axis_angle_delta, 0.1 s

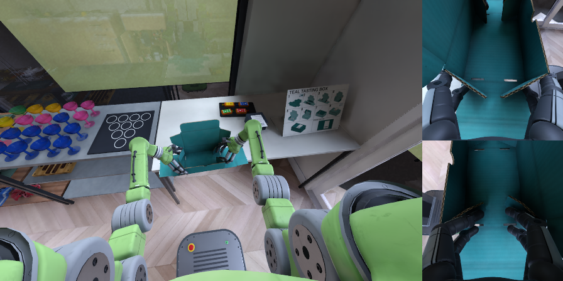R 537 -121 793, -3 57 -82, 100 6 1, 36, tips 18 -21 139, 18 31 150, -18 36 146, -18 -36 146. L 530 101 789, 6 -67 -74, -100 -7 -1, 126, tips 20 85 141, 18 -76 146, -18 -52 148, -18 67 147. Base. Head -7 52. Camera 103 -10 1497, 62 -7 -78, -12 -99 0

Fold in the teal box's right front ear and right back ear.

right position: 0.1 1.3 -0.2; rotation: 0.86 0.50 0.10 0.2; gripper: 3.7; thumb: 0.0 0.0 0.0; index: 0.0 0.1 0.1; middle: 0.0 0.1 0.1; ring: 0.0 0.0 0.0
left position: -0.4 -0.3 -1.7; rotation: -0.19 0.98 0.04 0.8; thumb: 0.0 -0.1 0.1; index: 0.0 0.3 0.1; middle: 0.0 0.0 0.1; ring: 0.0 -1.1 0.3
base: 0.0 0.0 0.0
head: 0.1 0.0
